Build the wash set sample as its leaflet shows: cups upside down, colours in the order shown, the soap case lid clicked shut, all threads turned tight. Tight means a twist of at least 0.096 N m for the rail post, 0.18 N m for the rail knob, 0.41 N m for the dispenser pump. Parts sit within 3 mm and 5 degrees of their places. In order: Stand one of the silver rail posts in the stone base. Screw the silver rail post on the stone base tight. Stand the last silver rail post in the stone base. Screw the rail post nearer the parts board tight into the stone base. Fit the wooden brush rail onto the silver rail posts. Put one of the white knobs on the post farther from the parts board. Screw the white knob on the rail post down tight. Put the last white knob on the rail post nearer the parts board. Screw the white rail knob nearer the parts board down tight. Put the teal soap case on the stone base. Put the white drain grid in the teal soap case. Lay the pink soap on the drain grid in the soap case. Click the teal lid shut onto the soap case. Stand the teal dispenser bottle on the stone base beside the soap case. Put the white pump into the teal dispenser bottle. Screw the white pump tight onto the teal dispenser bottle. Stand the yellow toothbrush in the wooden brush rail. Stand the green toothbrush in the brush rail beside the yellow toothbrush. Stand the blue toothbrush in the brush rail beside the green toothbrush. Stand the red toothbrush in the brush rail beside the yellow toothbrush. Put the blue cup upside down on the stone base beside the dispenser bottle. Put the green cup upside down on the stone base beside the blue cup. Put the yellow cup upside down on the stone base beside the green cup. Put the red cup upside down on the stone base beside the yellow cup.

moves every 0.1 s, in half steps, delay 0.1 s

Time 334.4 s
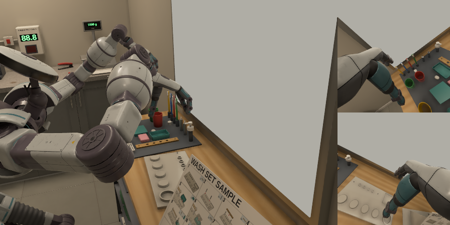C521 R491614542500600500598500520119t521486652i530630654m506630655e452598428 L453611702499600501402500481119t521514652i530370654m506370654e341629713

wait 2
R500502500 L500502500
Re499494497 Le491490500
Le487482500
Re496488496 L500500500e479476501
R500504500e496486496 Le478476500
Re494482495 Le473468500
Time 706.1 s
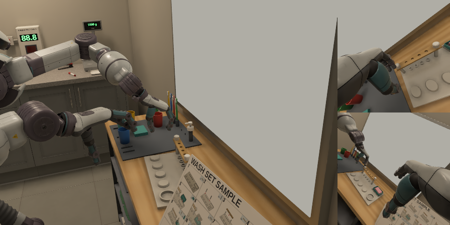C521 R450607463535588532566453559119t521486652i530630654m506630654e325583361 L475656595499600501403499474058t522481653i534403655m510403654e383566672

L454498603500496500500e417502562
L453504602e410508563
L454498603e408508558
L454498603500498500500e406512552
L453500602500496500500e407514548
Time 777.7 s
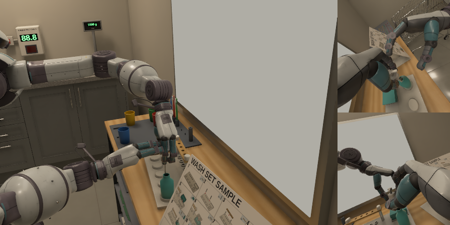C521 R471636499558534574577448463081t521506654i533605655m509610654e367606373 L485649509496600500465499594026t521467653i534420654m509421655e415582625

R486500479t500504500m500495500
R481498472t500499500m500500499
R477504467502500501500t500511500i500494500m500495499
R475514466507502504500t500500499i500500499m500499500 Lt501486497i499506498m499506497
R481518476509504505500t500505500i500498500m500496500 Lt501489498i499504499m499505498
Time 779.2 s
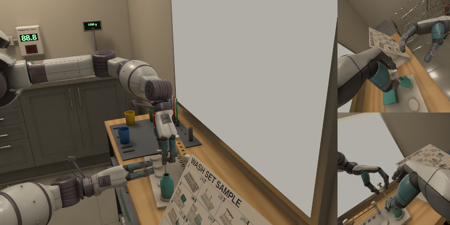C521 R464647489562527574578463449074t521511653i534605655m509606654e352615370 L485649509497600500465499594026t521467653i534420655m509421654e415581625

R496540495518510509500e458580519 Lt501488497
R497540494519510508500e458578523 Lt501486497m500507498
R498542495519510508500e458578528 Lt501488498m500506498
R499544497516510508500e459576530
R501544503516510508500e465576536 Lt501486497
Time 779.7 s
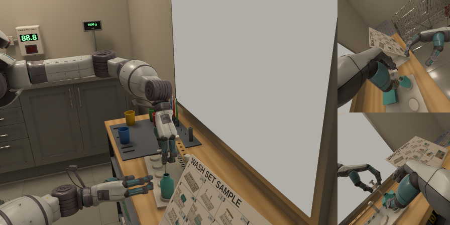C521 R463658487566519573575479437074t521511653i534605655m509606654e342636375 L485649509497600500465499594026t521467653i534420654m509421655e415581625

R505548507516510508500e468578542 Lt501484496i498507498m500507497
R512550511517510507500e467586553 Lm500508497
R515552515515508506500e464590563
R517550518512508507500e466588568 Lt501489497i499505499m500505498
R516546520512508507500e470582570 Lt501487497i499506499m500506498
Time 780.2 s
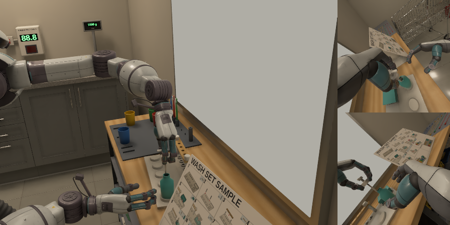C521 R466671490571514570571494430074t521511653i534605655m509606654e332658388 L485649509497600500465499594026t521467653i533420654m509421654e415581625

R516540517511506506500e470572568 Lt501485496i499507498m500507497
R513534514507504504500e472558560 Lt501487497i499506498m500506498
R508518506e483532536 Lt501486497i499507498m500507498
R502506501502502501500 Lt501487497i499506498m500506498
Lt500488498i499506499
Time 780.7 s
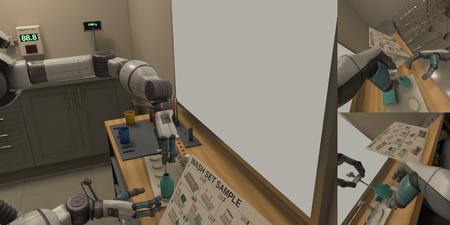C521 R469679493573511568568501427074t521511653i534605655m509606654e325675404 L485649509497600500465499594026t521467653i533420654m509421655e415581625

Lt500489498i499505499
Lt501487497i499506499
Lt501485496i499507498m500507497
Lt501484496i499508498m500508497
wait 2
L500494500
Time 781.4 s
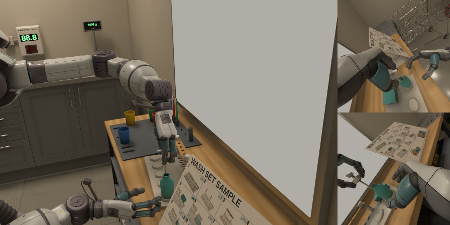C521 R469679493573511567568501426074t521511653i534605655m509606654e325675404 L485649509497600500465499594026t521467653i534420654m509421654e415581625

L500484500
L499482497498502499500t501487497i499506498m499507498
L496486495497502496500t500489497i499505498m499506498
L496492495498502495500
L496494495497504494500m500506498
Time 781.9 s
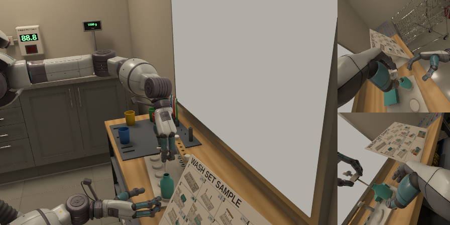C521 R469679493573511567568501426074t521511653i534605655m509606654e325675404 L485646509498600499466500594026t521467653i534420654m509420655e415581626

L496496495t501489498i499505499
L496498495497502496500
hold
hold
hold
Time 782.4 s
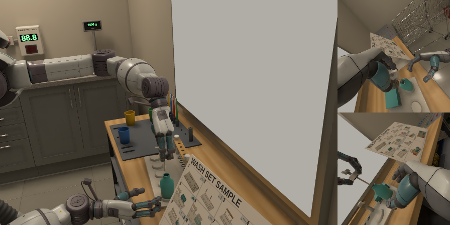C521 R469679493573511567568501426074t521511653i534605655m509606654e325675404 L484645508502600497468503595027t521467653i534420654m509420655e414581627

hold
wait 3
R513498509e500520525 L502506496504502497500e502492492
R530496520499500497500e504540552 L504516493e505492487
R543494530500502496500e510554575 L503526495504502497500e504504488
R549494535502502496500e515558587 L503534499e504514493
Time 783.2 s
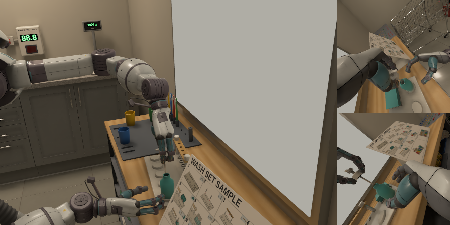C521 R474678496573511567568500426074t521511653i534605655m509606654e325679409 L484647507503600499469502595027t521467653i534420654m509420655e415580626

R545496535e514550584 L504536500
R536500530e512538570 L502538501501500498500
R526502523e510526553 L500538500
R518502517e509518539 L500540500
R511500508 L500534500
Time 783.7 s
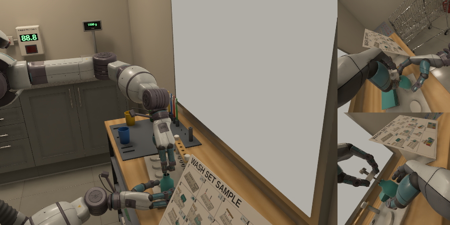C521 R484678504574509567567500426074t521511653i534605655m509606654e329691429 L485657507504600500470501595027t521467653i534420654m509420655e415584624

R503500504 L500528500
L500514500
hold
hold
L500500500
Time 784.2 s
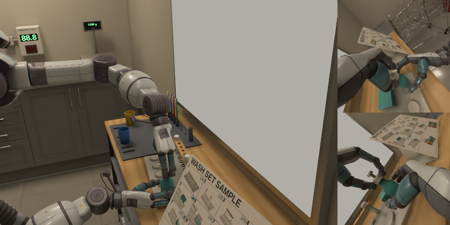C521 R485678505574509567567500426074t521511653i534605655m509606654e330692431 L485662507504600500470501595027t521467653i534420654m509420655e416588624

hold
L500504500499500502500
L500508500
L500510500
L500510500
L500508500
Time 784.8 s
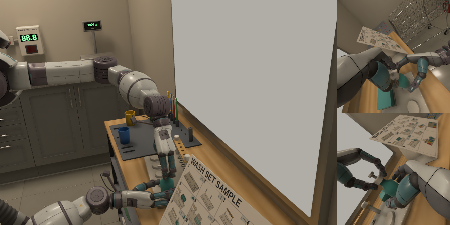C521 R485678505574509567567500426074t521511653i534605655m509606654e330692431 L485663507504600500469501595027t521467653i534420654m509420655e415589624

L500508500
L500508500
L500510500
Lt500488497i499506499
Lt501486497m500507498
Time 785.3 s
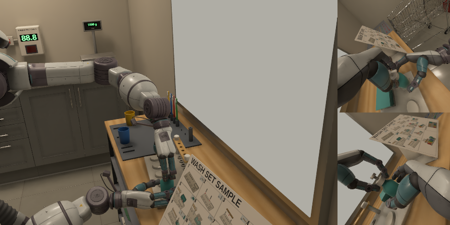C521 R484678505574509567567500426074t521511653i534605655m509606654e330692431 L485665507504600500469501595027t521467653i534420654m509421655e415590624

Lt501484496i498507498m500507497
Lm500508497
Rt500502500i500498500m500498500
Rt500505500i500495500m500495500 Li499507498
Ri500495500
Rt500504500i500495500m500495500
Rt500504500i500495500m500495500
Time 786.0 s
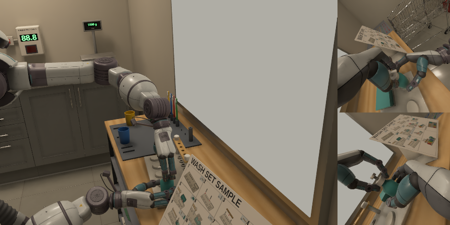C521 R484678505574509567567500426065t522515653i534600655m509601654e330692431 L485665507504600500469501595026t521467653i533420654m509421654e415590624

Rt500504500i500495500m500495500
Rt500504500i500495500m500495500
Rt500504500i500495500m500495500
Rt500504500i500495500m500495500
Rt500504500i501500500m501500500
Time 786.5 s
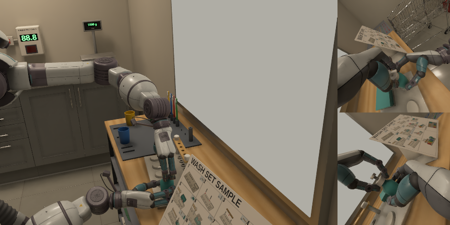C521 R484678505574509567567500426053t522521653i534593655m509594654e330692431 L485665507504600500469501595026t521467653i533420654m509421654e415590624

Rt500504500i500501500m500501500
Rt500504500
Rt500504500
Rt500504499i500497499m500497499
Rt501514497i499491499m500492498
Rt502524494i499486498m500487497
Rt502528493i499485497m499486496
Rt502528493i499485497m499486496
Rt502528493m499486496
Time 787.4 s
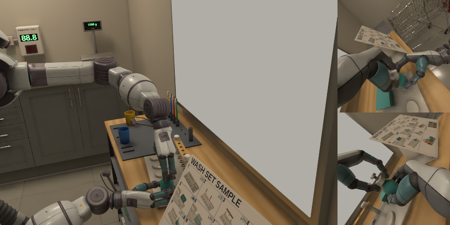C521 R484678505574509567567500426045t522527653i534592654m509592654e330692431 L485665507504600500469501595026t521467653i533420654m509421654e415590624

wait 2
L500506500500514500500t501482495i499508498
L500506500502530501500t501481495m500508497
L500506500501550503500
L500506500501566503500
L502508501501578503500
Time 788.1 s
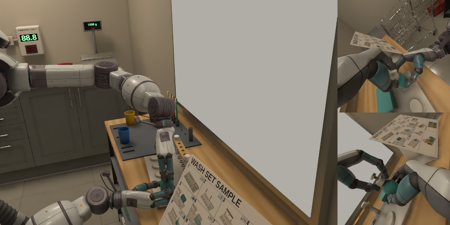C521 R484678505574509567567500426045t522527653i534592654m509592654e330692431 L485665507504600499490501600026t521467653i534420654m509421654e416596621

L502508501502586501500
L500508500502592501500e523508381
L501508498501594503500e520492361
L501508498504590502500e514486351
L501508498504584502500e503480350
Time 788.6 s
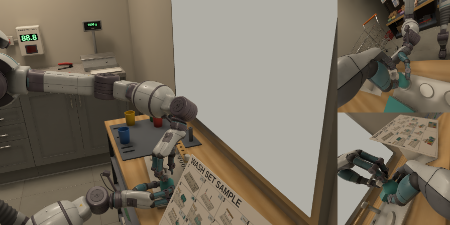C521 R484678505574509567567500426045t522527653i534592654m509592654e330692432 L485665507502600495565502576026t521467653i534420654m509421654e420602595

L499506497504568502500
L499506497504548500500
L499508497504528500500
hold
hold
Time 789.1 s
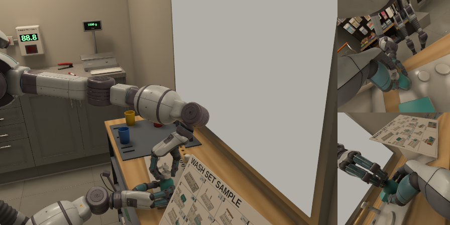C521 R484678505574509567567500426045t522527653i534592654m509592654e330692432 L485665507499600495595502532026t521467653i534420654m509421654e420598568

L502500501500500500500
hold
L500502500
hold
hold
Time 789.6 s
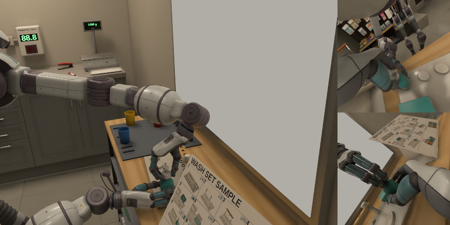C521 R484678505574509567567500426045t522527653i534592654m509592654e330692431 L486665507499600496595502531026t521467653i534420654m509421654e420598567

L500500500
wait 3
L500502500t500489497i499505498m500505498
L500506500t500498500i500501500m500501500
L499508497t500501500i500499500m500499500
L499506497503502499500
L500506500t500500499i500499500m500499500
L500502500500500500500t500500499i500499500m500498500
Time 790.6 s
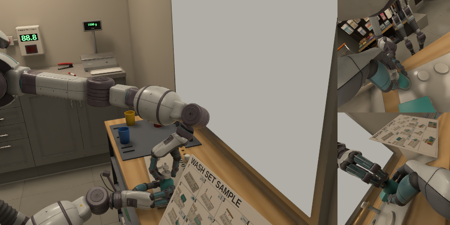C521 R484678505574509567567500426045t522527653i534592654m509592654e330692431 L485666507499600497595502531030t521469653i534419654m509419654e420598566

Lt500503500i500495500m500495500
Lt500507500i500492500m500490500
Lt500511500i500489500m500489500
Lt500508500i500491500m500491500
Lt500504500
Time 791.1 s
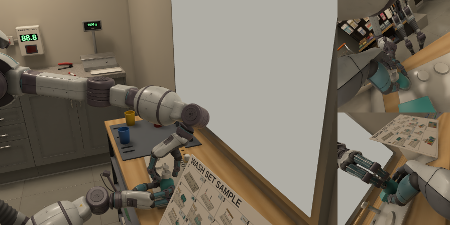C521 R484678505574509567567500426045t522527653i534592654m509592654e330692431 L485666507499600497595502531049t521478653i534408654m509408655e420599567

hold
hold
Lt500499501
L500502500500494500500
L500502500500482500500
L502500501500462500500
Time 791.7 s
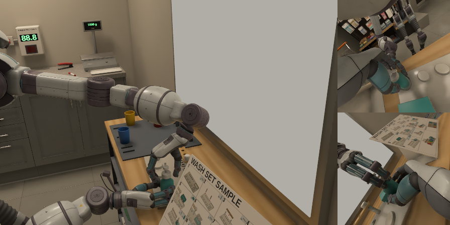C521 R484678505574509567567500426045t522527653i534592654m509592654e330692431 L485666506499600497594502534054t521479654i534405654m509405655e420599567

L502500501501438498500e504514611
L501500503499418497500
L500500504496406498500e493520653
L501498503496402500500
L500496500496404500500e480500627
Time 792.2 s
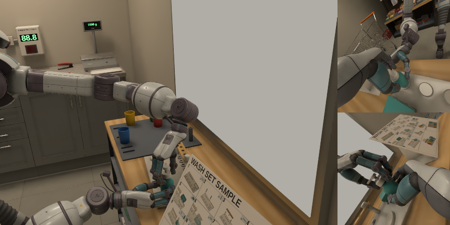C521 R485678505574509567567500426045t522527653i534592654m509592654e330692431 L486667507502600500551499586054t521479654i534405654m509405655e420602596

L499498497495410497500e484472607
L498498499495422497500
L497498501494432499500e489454560
L500500500496438500500
L501498498496440498500
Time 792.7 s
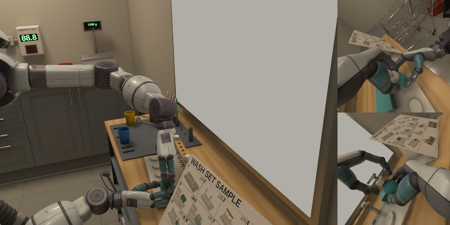C521 R485678505574509567567500426045t522527653i534592654m509592654e330692431 L485666507502600501478500598054t521479654i534405654m509405655e416594620

L498502499496444498500
L500498500499446497500e499474511
L500500500499444497500e497518510
L500504500498438499500e494560506
L502498501498432499500e498554495
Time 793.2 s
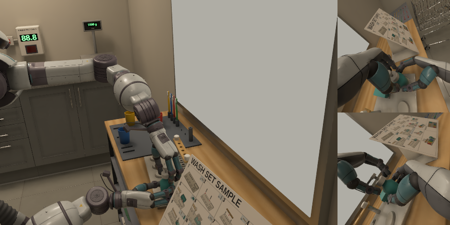C521 R484678505574509567567500426045t522527653i534592654m509592654e330692431 L485666506502600501431500573054t521479654i534405654m509405655e416587624

L500500500501426498500
L499500497501418498500
L500498496499412497500
L499502497501404498500e518512424
L498500499501402498500
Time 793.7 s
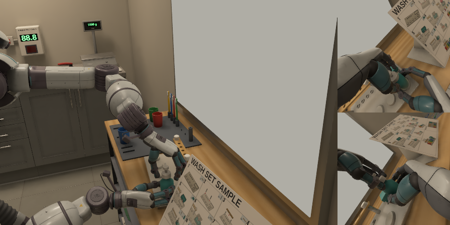C521 R484678505574509567567500426045t522527653i534592654m509592654e330692431 L485666506500600500400500506054t521479654i534405654m509405655e417597617

L499498497501406498500e515514404
L496502498503416499500
L496502498504438500500
L498502499504458500500
L499500502503480499500e503500472
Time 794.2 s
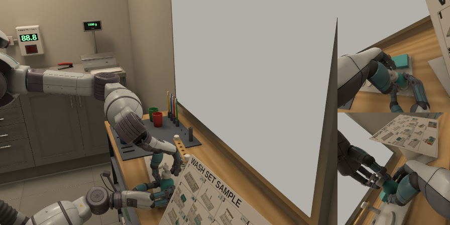C521 R485678505574509567567500426045t522527653i534592654m509592654e330692432 L485666506500600500422500438054t521479654i534405654m509405655e420602596

L499500502503494499500
hold
hold
Lt500497500i500502500m500502500
Lt500494500i500505500m500505500
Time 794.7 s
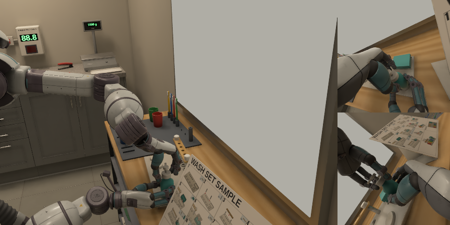C521 R485678505574509567567500426045t522527653i534592654m509592654e330692431 L485666506501600501426501433053t521479654i534405654m509405655e420602593

Lm500505500
Lt500495500i500505500m500505500
Lt500495500i500504500m500505500
Lt500495500i500504500m500505500
Lt500495499i500504500m500505500
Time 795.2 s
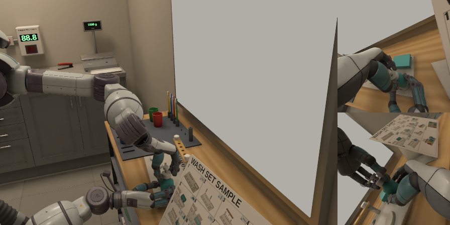C521 R484678505574509567567500426045t522527653i534592654m509592654e330692431 L485666506501600501426501433038t521471654i534412654m509413655e420602593

Lt500495499i500504500m500505500
Lt500495500i500504500m500505500
Lt500501500i500504500m500500499
Li500504500m500500499
Li500505500
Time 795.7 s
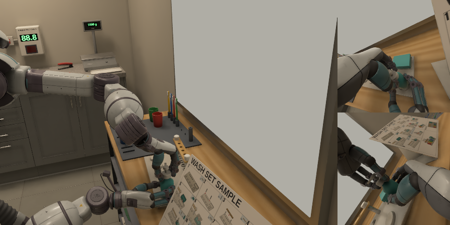C521 R484678505574509567567500426045t522527653i534592654m509592654e330692431 L485666506501600501426501433031t521468654i534418655m509416655e420602593

Lt500494499i500501500m500503500
Lt501487498i499503499m500506499
Lt502481496i499506498m499508498
Lt501486497i499506498m499507498
L500502500500502500500i499507498
L500502500500514500500m500507498
L502500501499530502500
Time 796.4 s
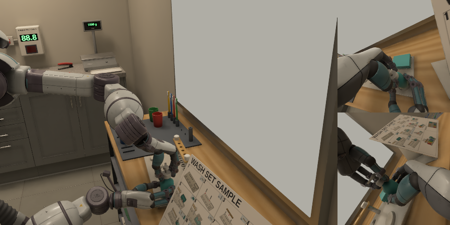C521 R484678505574509567567500426045t522527653i534592654m509592654e330692431 L485666506501600501425501434027t521466653i534419654m509418655e420602593

L502500501499552502500t501485496i499507498m500508497e497484557
L502502501500570500500t501483496i499508498m500509497
L502502501498582499500t501481495i499509498m500510497e488482586
L504502502497590501500
L504502502497592501500e481492583
